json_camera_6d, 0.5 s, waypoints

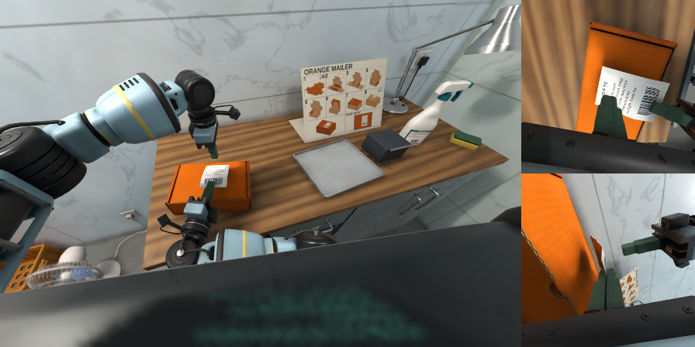R -154 39 539, 10 -76 64, 1 -64 -77, 0. L -151 -62 565, 1 64 77, 6 77 -64, 0. Base. Head -8 50. Camera 573, 0 -64 -77
{"right": {"position": [-0.154, 0.039, 0.539], "rotation": [-0.995, -0.082, 0.059, 0.007, -0.641, -0.767], "gripper": 0.000}, "left": {"position": [-0.151, -0.062, 0.565], "rotation": [0.998, -0.050, 0.028, 0.057, 0.765, -0.641], "gripper": 0.000}, "base": [0.000, 0.000, 0.000], "head": [-0.139, 0.872]}

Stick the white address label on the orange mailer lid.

{"right": {"position": [-0.156, 0.051, 0.556], "rotation": [-0.994, -0.091, 0.062, 0.016, -0.672, -0.740], "gripper": 0.000}, "left": {"position": [-0.151, -0.055, 0.598], "rotation": [0.998, -0.056, 0.025, 0.059, 0.766, -0.640], "gripper": 0.000}, "base": [0.000, 0.000, 0.000], "head": [-0.139, 0.872]}
